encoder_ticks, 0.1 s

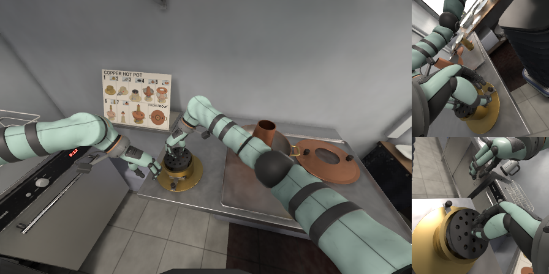R joints 77 4 -37 49 112 -101 -30, 510 114 970, 0 0 -100, -33 94 0, 5, tips 13 30 105, 20 46 105, 5 49 106. L joints 74 81 -71 119 134 -61 -30, 393 184 1002, 0 0 -100, 1 100 0, 24, tips 13 -21 105, 20 -57 105, 6 -58 105. Torso joints 271. Base. Head 0 37. Camera 132 2 1405, 74 0 -67, 0 -100 0
2928,2091,1622,2600,3319,896,1702,5,13,30,105,20,46,105,5,49,106,2887,2969,1244,3405,3574,1356,1703,24,13,-21,105,20,-57,105,6,-58,105,271,0,0,2048,2049,2466

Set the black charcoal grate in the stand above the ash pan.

2900,2096,1624,2623,3306,914,1680,0,13,43,100,18,40,103,4,41,102,2887,2969,1244,3406,3573,1356,1704,25,13,-20,105,20,-57,105,6,-58,105,271,0,0,2048,2048,2467
